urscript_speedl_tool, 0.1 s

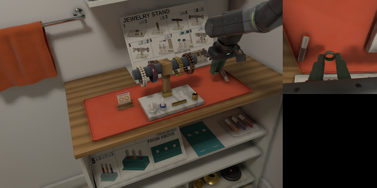R 245 489 844, -14 94 31, -91 0 -41, 21. Base. Camera 569, -6 56 83, 99 11 0

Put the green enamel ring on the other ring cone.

speedl(in_tool([0.124, 0.127, -0.147, -0.10, 0.07, -0.27]), a=5)
rq_move(228)
set_base([0.000, 0.000, 0.00])
